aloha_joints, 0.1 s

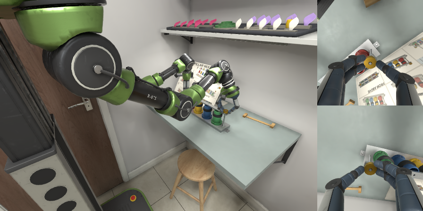R joints -12 45 60 -39 -98 -104, 722 -149 992, 0 3 -100, -31 95 3, 22, tips 0 -21 144, 12 17 145, -12 19 146. L joints -8 39 70 -30 -85 -130, 725 182 994, -2 -2 -100, 70 71 -3, 22, tips 0 22 144, 12 -18 145, -12 -18 145. Torso joints 665. Base. Camera 52 -568 1484, 43 74 -52, 84 -54 -8
[-0.142, 0.689, 1.224, -0.527, -1.485, -2.276, 0.18, 0.000, 0.022, 0.144, 0.012, -0.018, 0.145, -0.012, -0.018, 0.145, -0.212, 0.783, 1.048, -0.674, -1.705, -1.809, 0.18, 0.000, -0.021, 0.144, 0.012, 0.017, 0.145, -0.012, 0.019, 0.146, 0.665, 0.000, 0.000, 0.000]

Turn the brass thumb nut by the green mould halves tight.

[-0.154, 0.722, 1.165, -0.609, -1.564, -2.097, 0.18, 0.000, 0.020, 0.144, 0.012, -0.019, 0.145, -0.012, -0.018, 0.145, -0.210, 0.740, 1.127, -0.648, -1.618, -1.976, 0.16, 0.000, -0.019, 0.143, 0.012, 0.018, 0.145, -0.012, 0.019, 0.145, 0.665, 0.000, 0.000, 0.002]
